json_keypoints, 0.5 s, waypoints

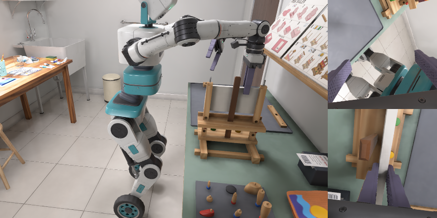R 550 -281 1026, -1 0 -100, -1 100 0, 15. L 422 130 1039, -29 -64 -71, -29 -65 71, 128. Base. Camera 299 -1248 1379, -10 89 -44, 99 12 3
{"right": {"points": [551.2, -280.6, 1145.7, 550.1, -298.4, 1025.7, 549.8, -262.9, 1025.7]}, "left": {"points": [456.5, 206.9, 1123.6, 400.4, 81.8, 1090.9, 442.9, 177.6, 986.4]}, "base": [0.0, 0.0, 0.000]}

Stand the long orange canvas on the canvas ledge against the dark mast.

{"right": {"points": [550.0, -289.9, 1134.7, 549.9, -304.3, 1014.7, 549.6, -275.0, 1014.8]}, "left": {"points": [456.5, 207.1, 1123.6, 400.3, 82.0, 1090.9, 442.9, 177.7, 986.4]}}
